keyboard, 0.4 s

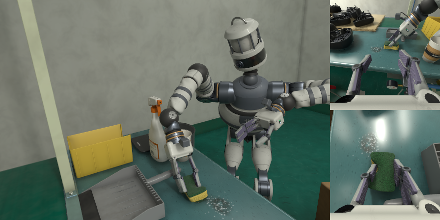R 43 475 656, 22 82 -53, -93 1 -37, 43. L 265 376 750, -77 37 -52, -56 0 83, 70. Camera 1230, -2 31 95, 100 8 0

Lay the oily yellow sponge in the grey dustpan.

R> d33 f1 s32 e2 x1
